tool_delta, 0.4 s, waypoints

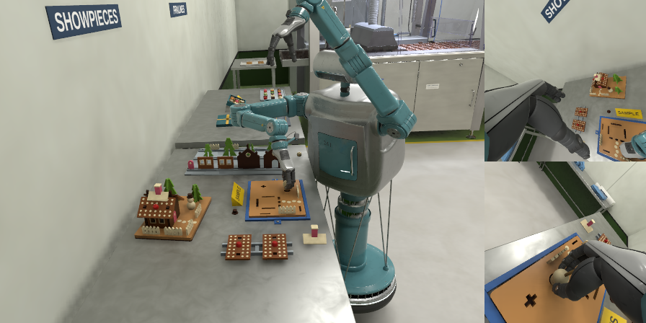R 136 665 1328, -3 99 12, 20 12 -97, 26, tips 15 25 124, 24 66 125, 7 66 125. L 123 187 1287, -4 100 -4, 75 6 66, 96, tips 15 12 123, 21 -106 124, 4 -106 125. Base. Camera 711, -2 39 92, 100 6 0

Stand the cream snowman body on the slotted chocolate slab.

R501501501500500500486t501512497i499493498m500495498 L500500500499500499500 B500501500
